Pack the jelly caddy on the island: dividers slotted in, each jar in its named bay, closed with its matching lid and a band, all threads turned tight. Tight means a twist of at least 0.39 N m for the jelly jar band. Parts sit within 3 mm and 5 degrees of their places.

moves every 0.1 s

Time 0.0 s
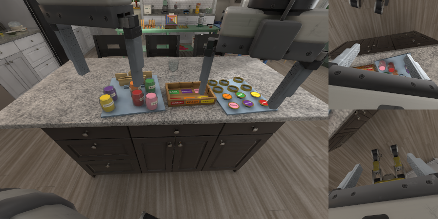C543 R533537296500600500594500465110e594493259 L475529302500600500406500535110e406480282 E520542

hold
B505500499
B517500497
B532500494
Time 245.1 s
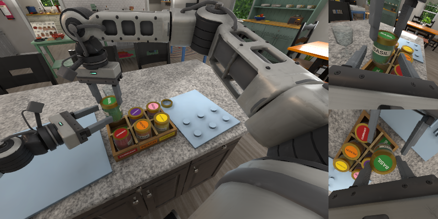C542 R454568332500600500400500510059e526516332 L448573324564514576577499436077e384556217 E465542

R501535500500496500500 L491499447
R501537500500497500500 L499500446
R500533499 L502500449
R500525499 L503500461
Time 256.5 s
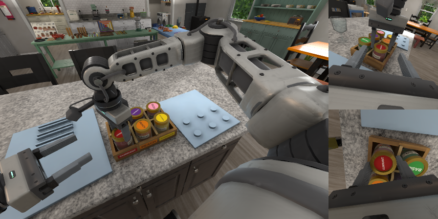C542 R463587315500600500427500568060e532522335 L447573295564514576576499436077e382554189 E465542

R501505501500526500500
R501505500500513500500
R501505500500505500500
hold
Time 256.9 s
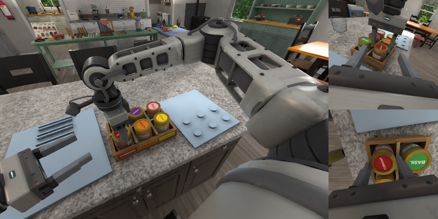C542 R463587315500600500440500580060e532522335 L447573295564514576576499436077e382554189 E465542

hold
R501499501500499500500
R501492501500498500500
R500482500500493500500
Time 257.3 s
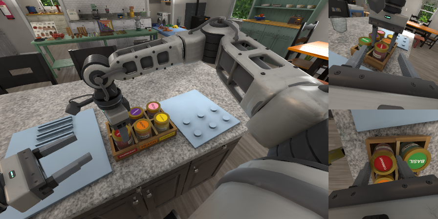C542 R464586315500600500439500579060e533521335 L447573295564514576576499436077e382554188 E465542

R499473499500488500500
R499471500500484500500
R499469500500483501500
R500468500500483500500
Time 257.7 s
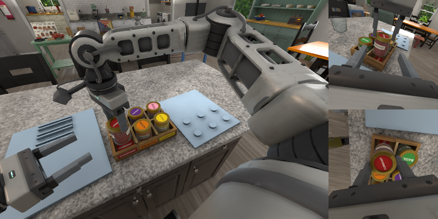C542 R464573315500600500421500561060e533517334 L447573295564514576576499436077e382554188 E465542

R500470500501483500500
R500477500500486500500
R500484500500490500500
R500491500500488500500
